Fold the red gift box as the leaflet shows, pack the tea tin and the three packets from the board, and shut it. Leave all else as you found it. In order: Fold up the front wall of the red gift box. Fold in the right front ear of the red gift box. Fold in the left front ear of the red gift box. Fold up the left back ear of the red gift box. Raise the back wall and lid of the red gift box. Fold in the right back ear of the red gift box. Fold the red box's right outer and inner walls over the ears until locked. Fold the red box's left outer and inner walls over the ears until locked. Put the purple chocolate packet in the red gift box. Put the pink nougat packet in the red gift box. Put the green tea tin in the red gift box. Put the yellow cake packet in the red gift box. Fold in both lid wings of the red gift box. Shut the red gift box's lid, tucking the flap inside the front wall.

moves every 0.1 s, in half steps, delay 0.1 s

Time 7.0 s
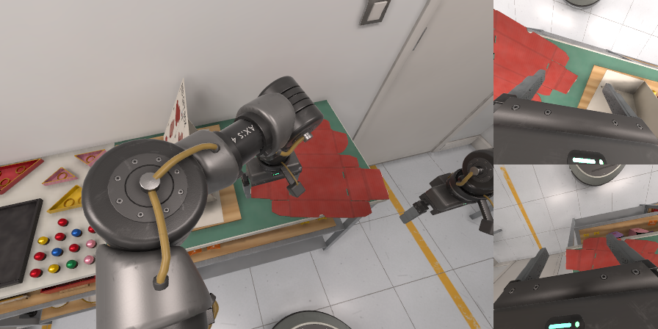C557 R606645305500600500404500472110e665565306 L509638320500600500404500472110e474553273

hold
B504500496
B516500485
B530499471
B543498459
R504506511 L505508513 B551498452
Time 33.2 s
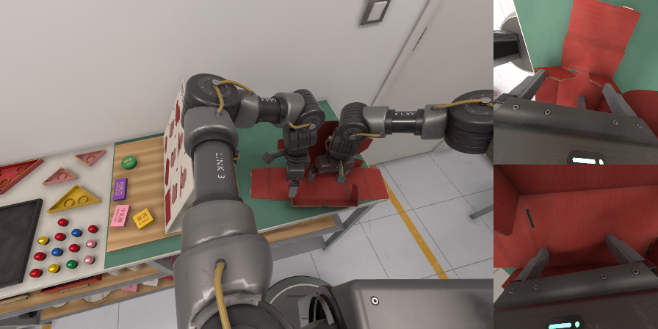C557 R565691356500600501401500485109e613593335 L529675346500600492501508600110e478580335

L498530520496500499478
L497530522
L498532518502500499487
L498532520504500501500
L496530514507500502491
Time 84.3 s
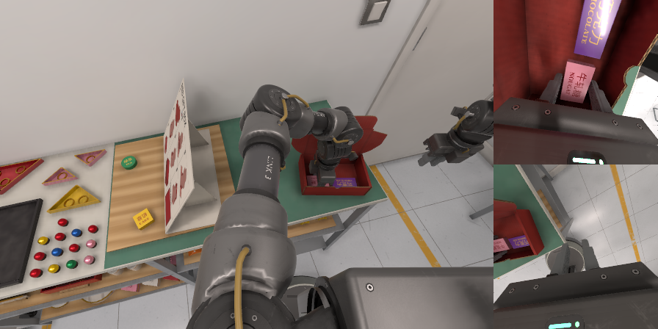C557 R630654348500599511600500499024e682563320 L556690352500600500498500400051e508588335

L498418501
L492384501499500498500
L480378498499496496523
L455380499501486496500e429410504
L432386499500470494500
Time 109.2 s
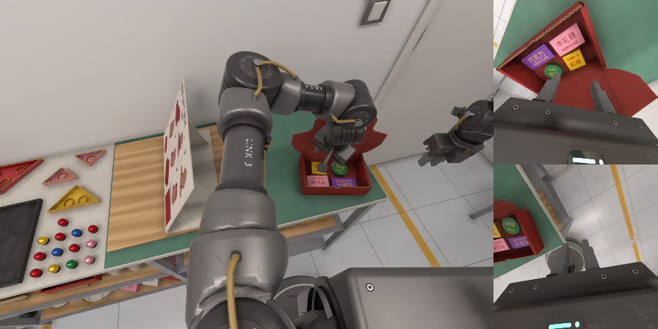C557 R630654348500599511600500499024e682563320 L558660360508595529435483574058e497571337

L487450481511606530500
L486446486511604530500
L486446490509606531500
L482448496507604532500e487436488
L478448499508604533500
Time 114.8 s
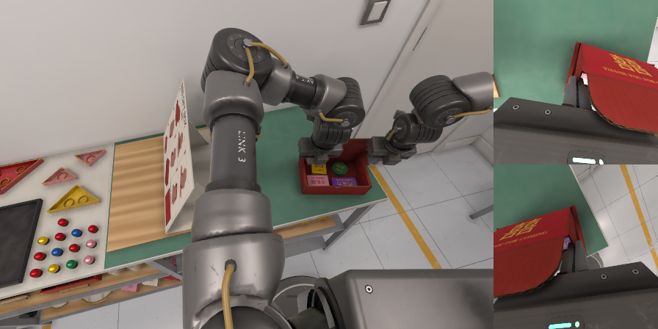C557 R593659353500596527600501495002e646564336 L545659354501596527600499502002e492562336

R500532483542500498500e426526513 L498534484542500500500
R500528487538500499500e411518512 L498530488538500499500
R499516492523500500500e437512507 L499518492523500500500
Re471502502
hold
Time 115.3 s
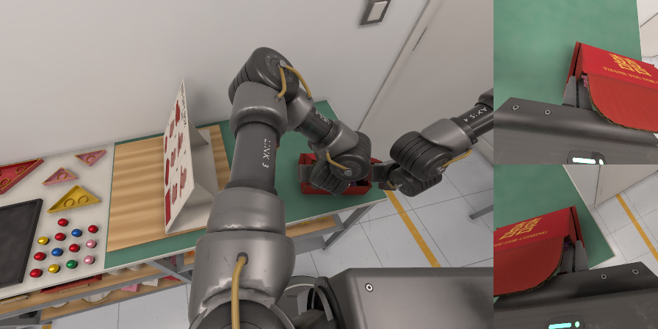C557 R592666348501582557600502496002e630570338 L545666350502582557600498501002e504570337

L501502502500500500500
hold
hold
hold
hold
R497498499
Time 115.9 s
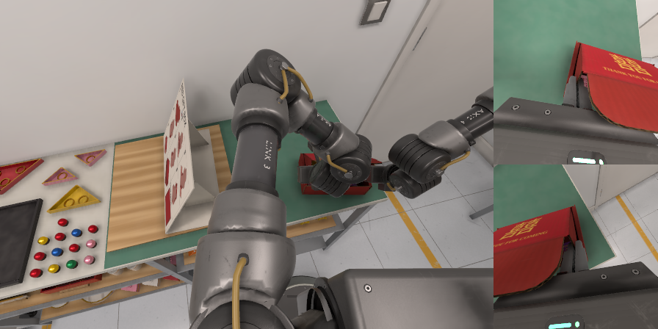C557 R592667349501582557600502495002e629570338 L545666350502582557600498501002e505571337

hold
hold
hold
L500500500500500500514
hold
hold
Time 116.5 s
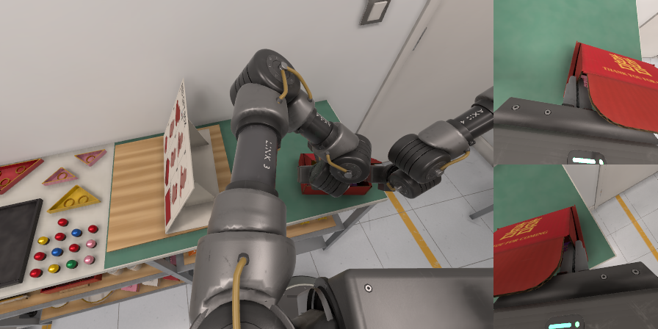C557 R592666348501582557600502495002e628570338 L545666350502582557600497501006e504571337

hold
L500490494e515482499
L500474481e532456495
L497462473e543440491
L494458470e542434487
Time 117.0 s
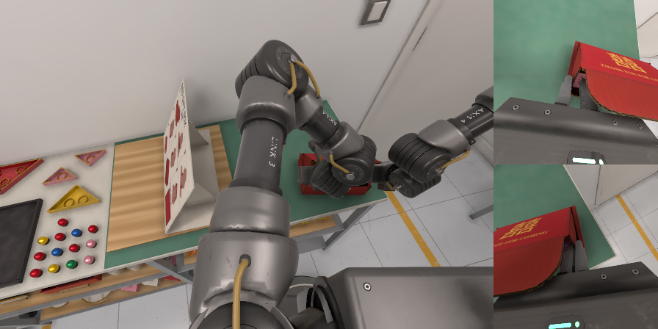C557 R592666348501582557600502496002e629570338 L545663347502582557600497501016e507567336

L470466476e516446490
L436480487e462470501
L425480503490500497500e380488508
L443466520477504489500e306478498
L466448531466506480500e292466476
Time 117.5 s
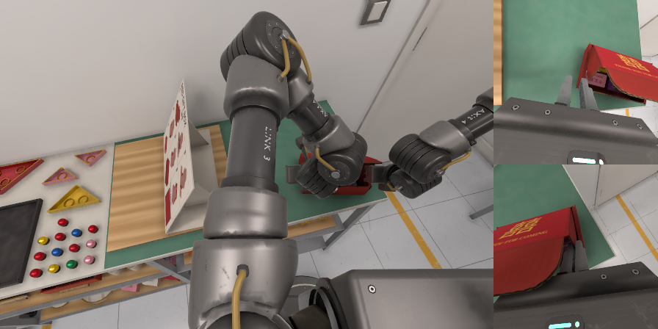C557 R592666348501582557600502495002e628570338 L533656344503584554600496501016e502556335

R498500501 L500434536460508476500
L533424535459510474500
L566436525466510476500
L586462514477506483540
L601480505489504487540
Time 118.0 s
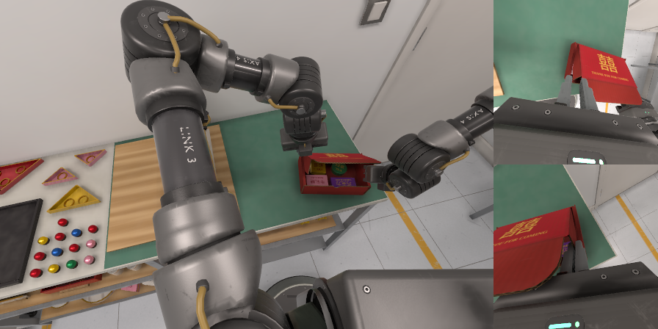C557 R592666348501582557600502495002e629570338 L539640352524594524597476498016e467548329

L608488500499500485539e568504518
L610492493503498484500e567508517
L602496487505498483500e560516515
L574508476504498482500e534528511
R500500500501500502514 L541518471505498483500
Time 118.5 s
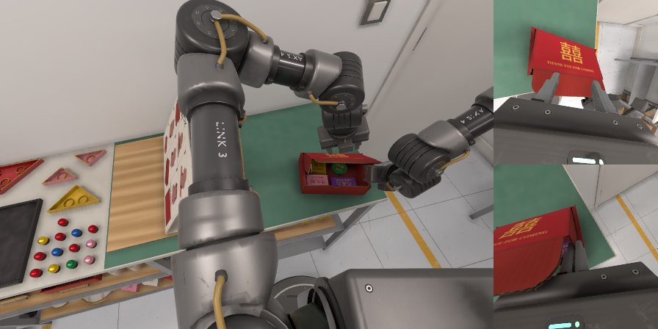C557 R592666348501582557600502495002e628570338 L566638351536590523593464498060e483550333

L514516478503498490500
hold
hold
R501496497
R500482487e473472501
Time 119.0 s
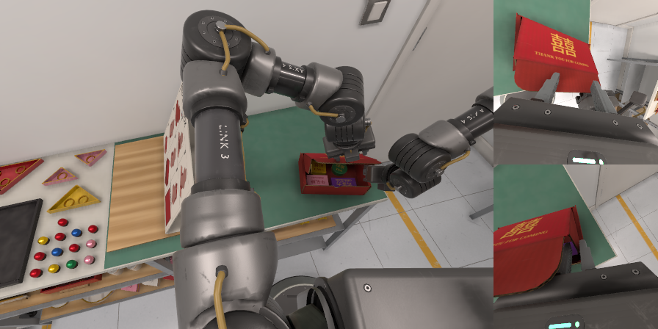C557 R592666349501582557600503495016e629570338 L569640347541588525591458499060e484554334

R500466477
R503458471
R512462473
R544474480
R573486491498500501500 L500504500
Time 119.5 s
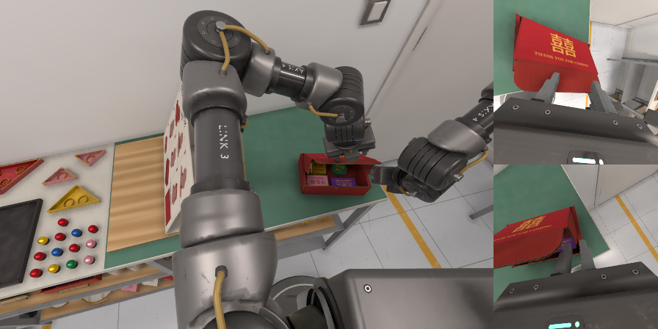C557 R594658343500582557600503496016e623562337 L569640347541588525591458498060e484554335

R569492503490498508500 L501514491500500500500
R546490516483496517500 L502524480
R531488523478494523500 L502528476
R523486522482494521500 L501526478
R511490513490496514500
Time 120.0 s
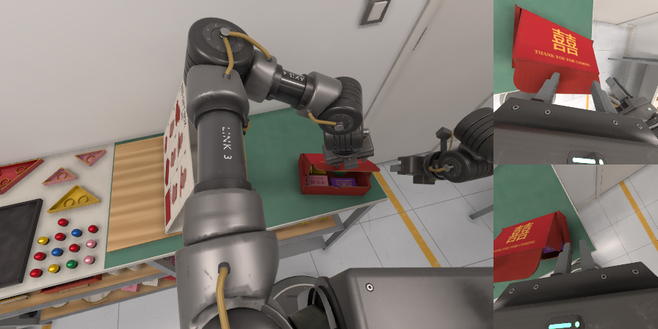C557 R608655345489588547599514497016e661562331 L569645343541588525591458498060e485557335

L499504496
hold
hold
hold
hold
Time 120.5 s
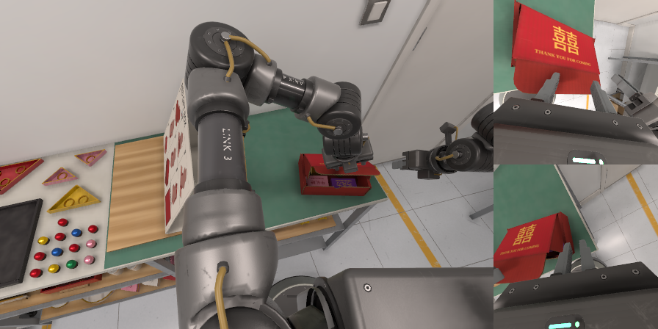C557 R608654346485589544598518498016e673563326 L569646342541588525591458498060e485558335

hold
hold
R500500500
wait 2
R484494539496490495540 L497528484
R463490577491480493540 L493554468
